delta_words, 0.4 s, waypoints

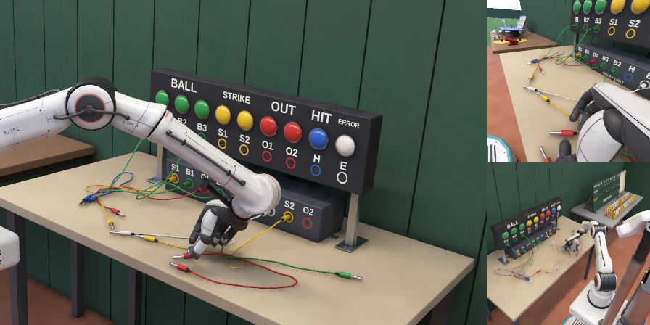R -84 725 1523, -52 86 -2, -3 0 100, 25, tips 24 34 155, 23 99 156, 9 62 105, -14 57 94, -30 56 84. Base. Camera 755, 2 30 95, 100 -7 0

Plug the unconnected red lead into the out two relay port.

R down 13 away 10 tipaway 0 close 8t500506500i500495500m500500500l501500500 B500500500
